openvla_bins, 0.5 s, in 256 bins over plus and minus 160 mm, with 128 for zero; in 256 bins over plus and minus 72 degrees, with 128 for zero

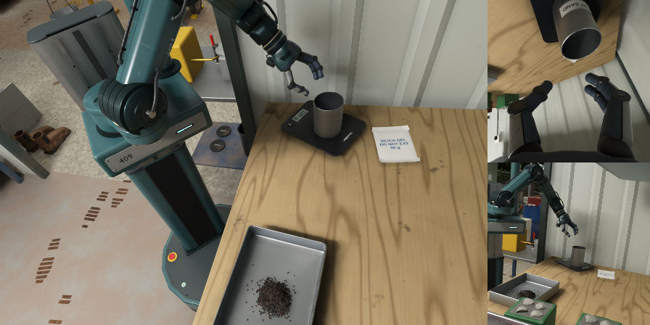R 176 -208 777, 71 63 31, 58 -78 23, 45, tips 0 -30 122, 10 29 123, -10 29 123. Camera 704, -18 -62 -76

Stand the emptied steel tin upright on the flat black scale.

126 124 124 128 128 128 144 128 125 128 128 131 128 128 131 128
